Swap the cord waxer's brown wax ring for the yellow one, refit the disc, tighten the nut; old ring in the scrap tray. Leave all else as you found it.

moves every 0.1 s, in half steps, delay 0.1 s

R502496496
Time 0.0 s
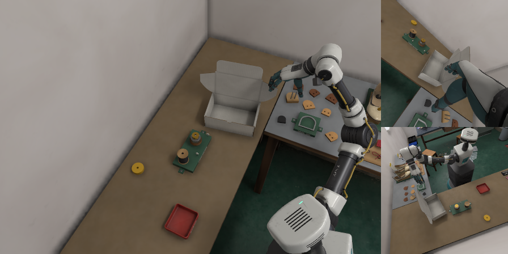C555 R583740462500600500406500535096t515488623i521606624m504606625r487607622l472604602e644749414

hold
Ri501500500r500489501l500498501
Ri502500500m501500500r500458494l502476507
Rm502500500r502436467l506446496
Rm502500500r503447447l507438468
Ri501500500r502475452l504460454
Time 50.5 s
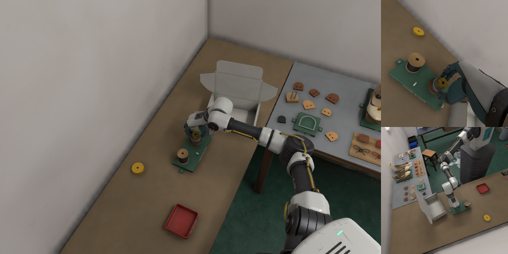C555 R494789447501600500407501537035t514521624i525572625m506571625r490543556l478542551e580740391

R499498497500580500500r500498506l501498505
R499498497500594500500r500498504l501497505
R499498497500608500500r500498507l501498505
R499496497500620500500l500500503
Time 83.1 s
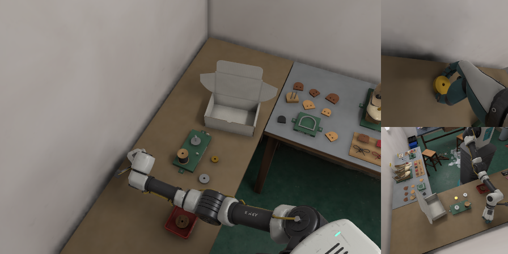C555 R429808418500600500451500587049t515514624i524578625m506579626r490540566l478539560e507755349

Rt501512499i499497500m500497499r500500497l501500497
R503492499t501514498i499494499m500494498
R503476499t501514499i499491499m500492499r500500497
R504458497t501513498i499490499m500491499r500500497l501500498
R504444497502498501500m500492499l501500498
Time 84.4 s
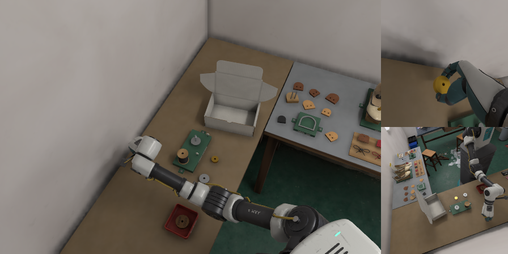C555 R435788420500600500439500580047t515516624i523578625m506578625r490541558l479541553e513759355

R565466526500462500500
R571472529500460500500r500501499
R569478528500460500500
R569486528498460499500
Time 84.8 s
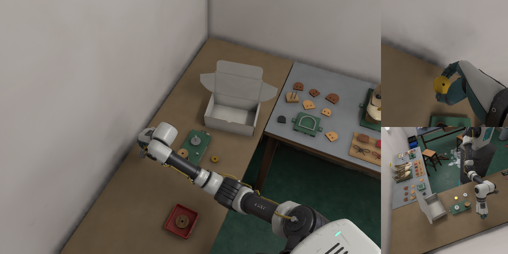C555 R447782426500600501423499563047t515516624i523578625m506578625r490541557l478541551e526761365

R568488530500458500500
R569492528500458500500
R569494528499458502500
R569496528497460501500
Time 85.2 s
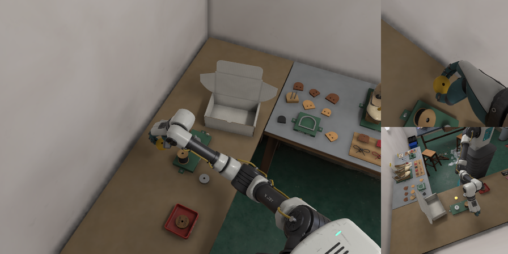C555 R460781432500600501408500539047t515516624i523578625m506578625r490542556l478541551e542759376

R569496528499460502500
R567498527500460500500
R571500529500458500500
R569500528500460500500
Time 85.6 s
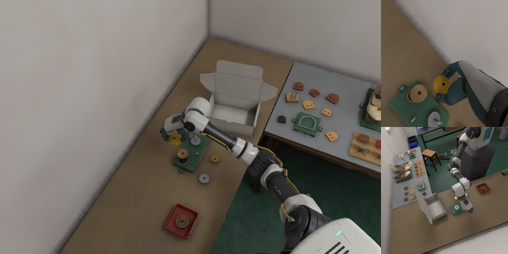C555 R473781437500600501401500513047t515516624i523578625m506578625r490542556l478541551e556752385

R569502528500460500500
R565504526500460500500
R562508524498462499500
R549516518500470500500
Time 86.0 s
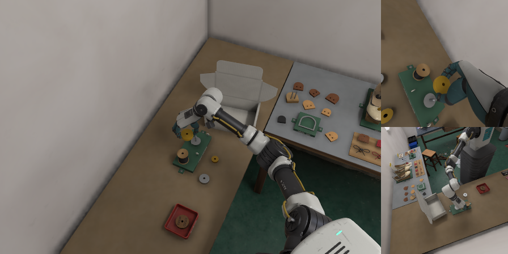C555 R486782444500600501401500486047t515516624i523578625m506578625r490542556l478541551e562744390

R533518510500480500500
R517514502500490500500
hold
hold
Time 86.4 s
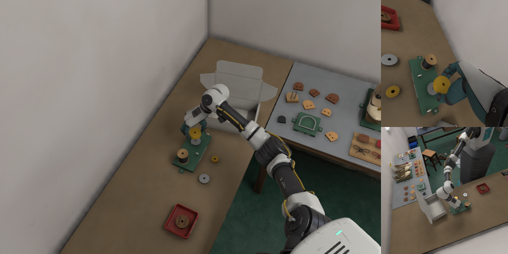C555 R493786447500600500404500471047t515516624i523578625m506578625r490542556l478541551e561742391

hold
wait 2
R504496497
R504500497
R504502497
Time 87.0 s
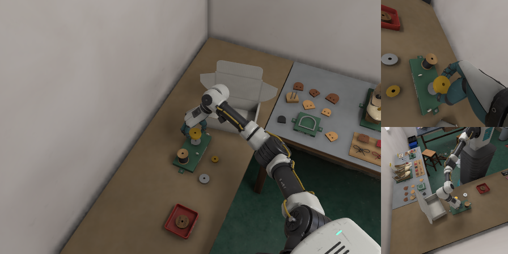C555 R493786447500600500404500471047t515516624i523578625m506578625r490542556l478541551e560742391

R502506496
R502508496
R502508496
R502508496
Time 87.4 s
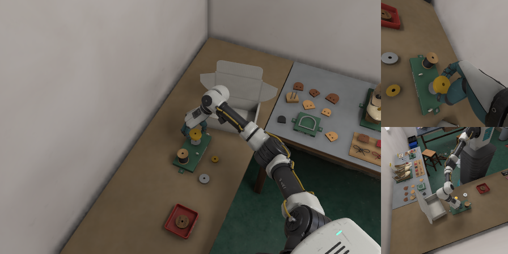C555 R493788447500600500404500471047t515516624i523578625m506578625r490542556l478541551e560742391

R502508496
R502508496
R502508496
R502508496
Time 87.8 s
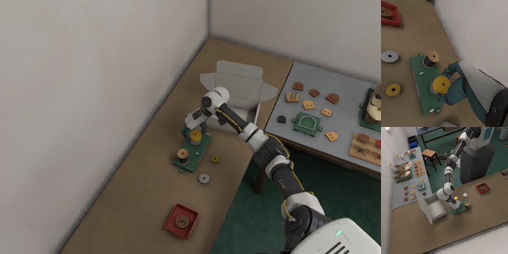C555 R493790447500600500404500471047t515516624i523578625m506578625r490542556l478541551e559743390

R502508496
R502512496
R502516496
R499512497t500515498i500493499m500494499r500501499
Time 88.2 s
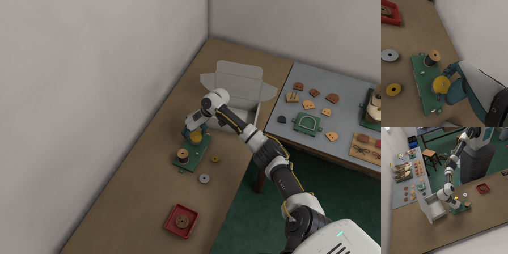C555 R493793447500600500404500471047t515516624i523577625m506578625r490542556l478541551e559744390

R502508496
R502506496
R502506496
R500508496
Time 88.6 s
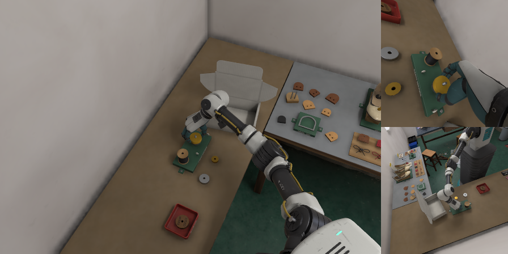C555 R493795447500600500404500471047t515516624i524578625m506578625r490543556l478541551e558745389

R500508496
R502508496
R502506496
R502504496
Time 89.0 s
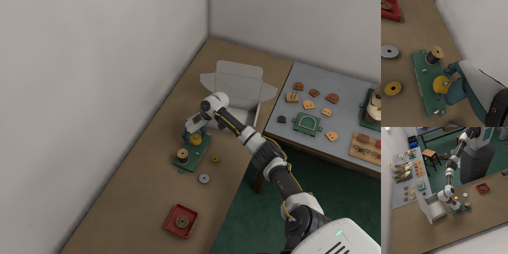C555 R493797447500600500404500471047t515516624i524578625m506578625r490543556l478541551e557746389

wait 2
Rt500511498i499494499m500495499
Rt500504500i500498500m500498500
Rt500499500i500501500m500501500
Rt500497500i500503500m500503500
Rt500495500i500505500m500505500
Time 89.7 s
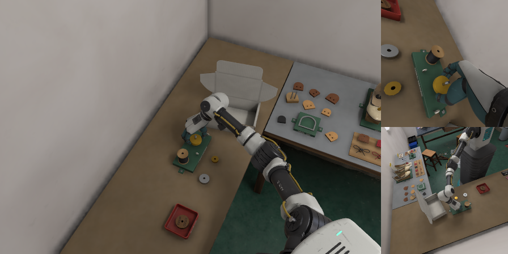C555 R493798447500600500404500471050t515514624i524579625m507579626r490543556l478541551e557746389

Rt500493500i500507500m500507500r500498504l500500503
Rt500495500i500505500m500504500r500499503l500499503
Rt500498500i499502500r500498507l501498506
Rr500499504l500499503
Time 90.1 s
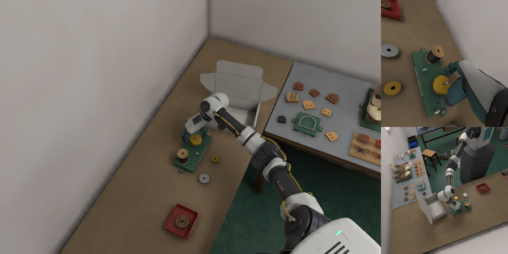C555 R493798447500600500404500471062t515508624i524585625m507585625r490541559l478541553e557746389

R502482496
R502466496r500500502l500500502
R502438496r500500502
R504422491500498500500r500500502
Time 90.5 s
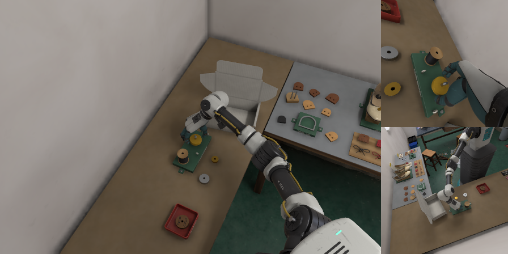C555 R493795447500600500404500471062t515508624i523585625m507585625r490540563l478540557e558745389

R509426469500486500500r500500502l500500502
R514446442500472500500r500500502
R516470423500462500500l501500501
R517482417500458500500
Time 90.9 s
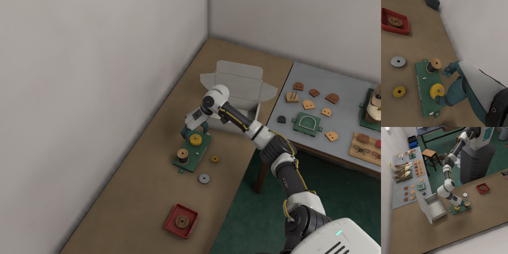C555 R494783440501600500408501460062t515508624i523585625m507585625r490540565l478540559e565741392

R517492417499458502500
R516494419499458502500
R516498419499458502500
R516504419500458500500
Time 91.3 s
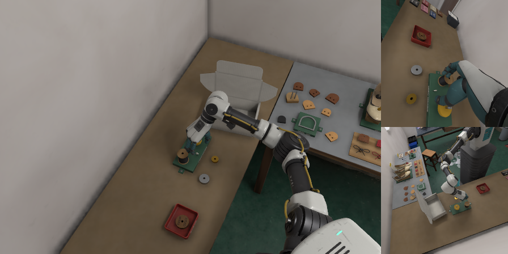C555 R497782425500600501423500436062t515508624i523585625m507585625r490540566l479540559e575737393

R516514419498458499500
R515526420498460499500
R514550427498464499500
R513570439500470500500
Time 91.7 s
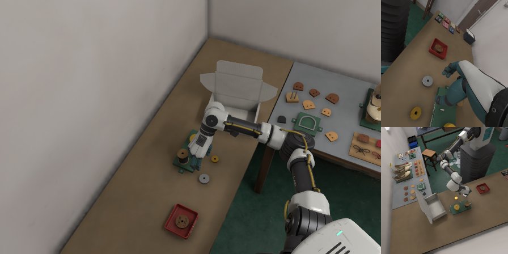C555 R500786410500600500444501417062t515508624i523585625m507585625r490540566l479540559e580735393

R507574459500480500500
R504558479500490500500
R502532492
R502510496
